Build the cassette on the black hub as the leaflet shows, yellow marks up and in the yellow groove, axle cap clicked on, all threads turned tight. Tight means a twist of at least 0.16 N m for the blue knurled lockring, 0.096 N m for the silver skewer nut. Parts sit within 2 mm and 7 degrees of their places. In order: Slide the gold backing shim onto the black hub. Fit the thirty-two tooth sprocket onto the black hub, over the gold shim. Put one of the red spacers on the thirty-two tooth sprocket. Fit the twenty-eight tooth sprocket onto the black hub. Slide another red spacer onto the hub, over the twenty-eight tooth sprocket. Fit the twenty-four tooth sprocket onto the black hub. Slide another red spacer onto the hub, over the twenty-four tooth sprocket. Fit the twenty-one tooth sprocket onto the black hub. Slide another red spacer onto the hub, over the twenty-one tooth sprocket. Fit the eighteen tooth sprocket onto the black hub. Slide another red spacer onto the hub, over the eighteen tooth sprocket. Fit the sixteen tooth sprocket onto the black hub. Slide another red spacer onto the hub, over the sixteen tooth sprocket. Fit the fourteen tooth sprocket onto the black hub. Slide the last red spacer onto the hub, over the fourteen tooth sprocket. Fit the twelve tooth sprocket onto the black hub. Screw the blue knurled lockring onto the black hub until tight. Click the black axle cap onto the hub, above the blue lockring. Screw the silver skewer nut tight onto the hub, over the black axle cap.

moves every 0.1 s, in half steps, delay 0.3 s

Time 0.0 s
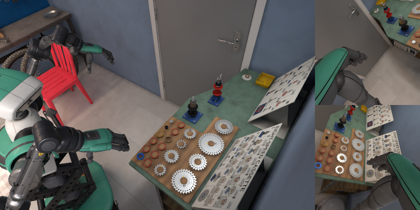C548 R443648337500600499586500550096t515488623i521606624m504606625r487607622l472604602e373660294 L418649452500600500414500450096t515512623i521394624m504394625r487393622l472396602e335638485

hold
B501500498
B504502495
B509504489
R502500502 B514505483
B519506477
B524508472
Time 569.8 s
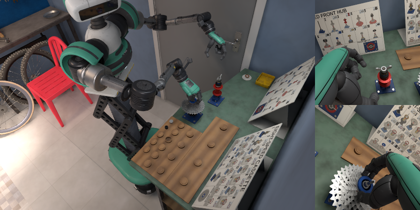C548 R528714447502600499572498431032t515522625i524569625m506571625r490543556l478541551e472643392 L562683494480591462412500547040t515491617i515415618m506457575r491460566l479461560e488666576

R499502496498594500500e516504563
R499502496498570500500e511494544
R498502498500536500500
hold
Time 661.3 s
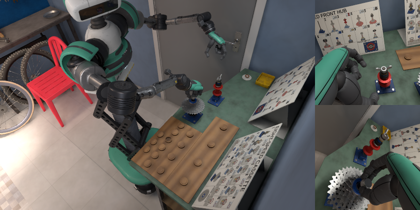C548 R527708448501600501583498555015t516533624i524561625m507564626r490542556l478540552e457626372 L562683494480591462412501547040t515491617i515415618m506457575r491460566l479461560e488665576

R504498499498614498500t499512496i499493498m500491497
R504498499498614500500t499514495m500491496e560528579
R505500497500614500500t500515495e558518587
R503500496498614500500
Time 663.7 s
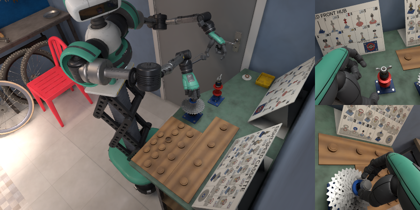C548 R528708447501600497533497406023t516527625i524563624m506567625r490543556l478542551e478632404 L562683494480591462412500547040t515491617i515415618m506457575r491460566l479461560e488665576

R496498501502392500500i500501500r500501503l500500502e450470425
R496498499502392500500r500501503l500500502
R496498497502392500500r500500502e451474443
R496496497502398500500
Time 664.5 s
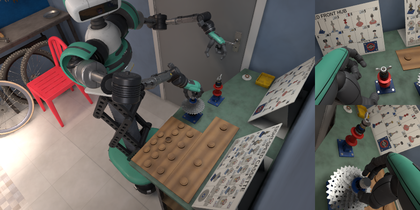C548 R527708447502600500596498529031t515523624i524569625m506569625r490541565l478539558e461618378 L562683494481591462412501547040t515491617i515415618m506457575r491460566l479461560e488665576

R502498498502472498500e500500500
R502500498500472500500
R500500500500470500500
R500498500500470500500e483578457
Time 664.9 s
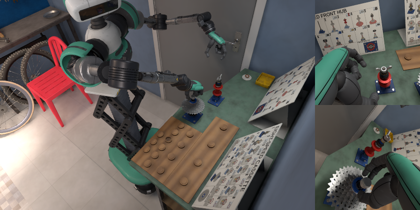C548 R527707447502600501575498566031t515523624i524569625m506570625r490540566l479540559e462608383 L562683494480591462412500547040t515491617i515415618m506457575r491460566l479461560e488665576

R500500500500458500500e484594463 Le500498500
R500500500500438500500e490612478
R500500498500422500500e502608500
R501500496500410500500
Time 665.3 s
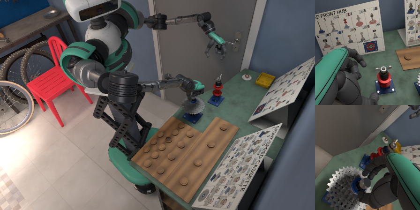C548 R527707447502600502560497580031t515523624i524569625m506570625r490540566l479540559e460619376 L562683494480591462412500547040t515491617i515415618m506457575r491460566l479461560e488665576

R500500498500400500500
R502500500500392500500
R502500500500390500500e567512596
R502500502498392502500
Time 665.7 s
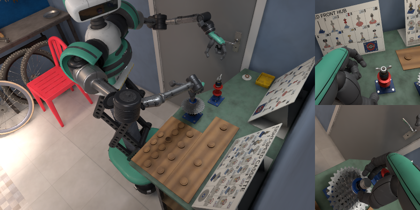C548 R527707447501600502522498598031t515523624i524569625m506570625r490540566l479540559e460639376 L562683494480591462412500547040t515491617i515415618m506457575r491460566l479461560e488665576

R502498500496394499500
R502500500496402499500e545488609
R502498498496418499500
R504496499496450499500
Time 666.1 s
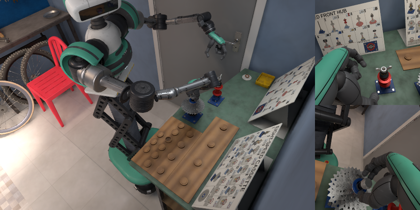C548 R527708446499600504449496586031t515523624i524569625m506570625r490540566l479540559e472643393 L562683494480591462412500547040t515491617i515415618m506457575r491460566l479461560e488665576

R502498498496478499500
hold
hold
hold
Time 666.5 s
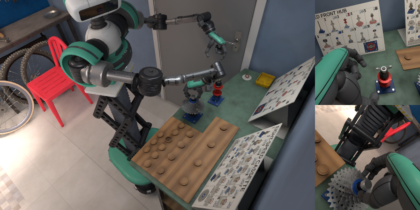C548 R527708446497600503408496539031t515523624i524569625m506570625r490540566l479540559e479642411 L562683494480591462412500547040t515491617i515415618m506457575r491460566l479461560e488665576

hold
R500500500498502500500t500505500i500496500m500496500
R500500500500506500500t500510500i500491500
R500500500500514500500t500505500i500496500m500496500
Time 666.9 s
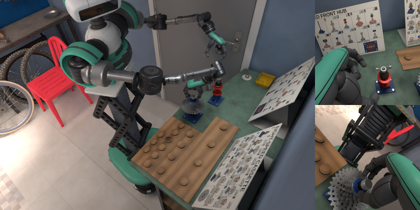C548 R527708446497600502406497535031t515523624i524569625m506570625r490540566l479540559e479642412 L562683494480591462412500547040t515491617i515415618m506457575r491460566l479461560e488665576

R498498500500522500500t500504500i500495500m500496500
R498498500500540498500t500503500m500495500
R498500500500562498500t500503499i500499500m500499500e481496432
R498500500500586500500t501509497i499497499m500497498r500500498l500500498
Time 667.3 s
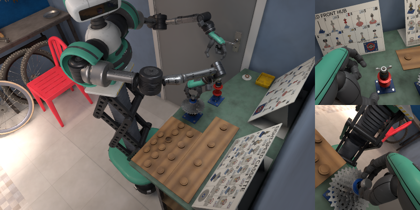C548 R527708446497600501409497541020t515530624i524563625m506566625r490540566l479540559e479642411 L562683494480591462412500547040t515491617i515415618m506457575r491460566l479461560e488665576

R498500500502602500500t502515495i499494498m500493497r500500497e451494394
R498498500502612498500t502515495m500492496l500500497
R498496500502614498500t502515496i499492498m500491497r500500497e434482398
R498498502502614498500t502514496r500500497l501501498
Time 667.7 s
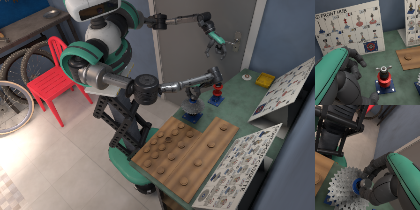C548 R527708446498600501439498579016t515532624i524561625m506565625r490540565l479540558e475642398 L562683494480591462412500547040t515491617i515415618m506457575r491460566l479461560e488665576

R500498502502610498500l501501498e446448434
R500498500502590498500r500500497l500501498
R500498500502568498500e486438486
R502498500500558498500m499491496r500501497l500500498
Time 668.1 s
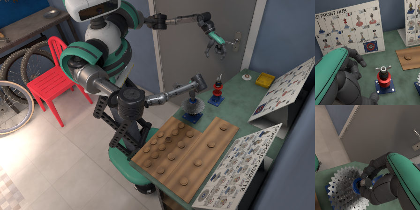C548 R526708447500600501514499599015t515533624i524560625m507565625r490540561l479540555e462639378 L562683494480591462412500547040t515491617i515415618m506457575r491460566l479461560e488665576

R502498498500554498500
R500498498500550500500l500501498e507442517
R500498500500548500500e499478504
R500498500500548500500r499501499e495522491
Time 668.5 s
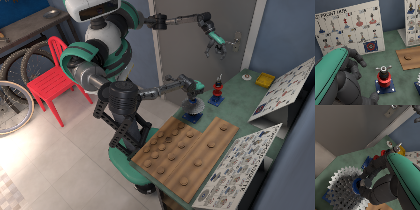C548 R527708447501600502559498580015t516533624i524561625m507564625r490541558l479541553e458626374 L562683494480591462412500547040t515491617i515415618m506457575r491460566l479461560e488665576

R500498500500550500500t501512496i498494497l500500499
R502498498500556500500t501513496i498494498r500501499
R502500500500578498500t501511497m500492497r500502499
R504498501500600498500t500509497i499494498m500493497e528540525
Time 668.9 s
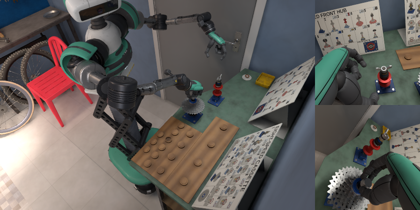C548 R526708447502600501583498556015t515533624i524561625m506565625r490541557l478542552e458621375 L562683494480591462412500547040t515491617i515415618m506457575r491460566l479461560e488666576

R504498501500610498500
R504500499500612500500t500512496e557526570
R504500499498614500500t501514496i498494498m499492497
R505498497498614500500t501516495i498494498e554530588
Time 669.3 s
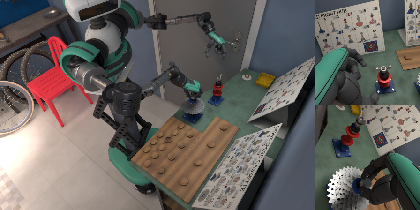C548 R527708448502600500600498500015t516532624i524561625m507564625r490543556l478542551e461629376 L562683494480591462412500547040t515491617i515415618m506457575r491460566l479461560e488665576

R503500496498614500500
R503500494498614500500i499494498e536540587
R503500494500614502500
R501500494500610502500e523516579
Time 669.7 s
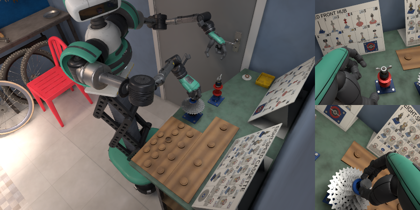C548 R527708448502600499570498428015t516532624i523560625m506563625r490543556l478542551e472636391 L562683495480591462412500547040t515491617i515415618m506457575r491460566l479461560e488665576

R499502494500598502500e521490568
R499500494498580500500e515482553
R499500496500546500500
R499500496500518500500
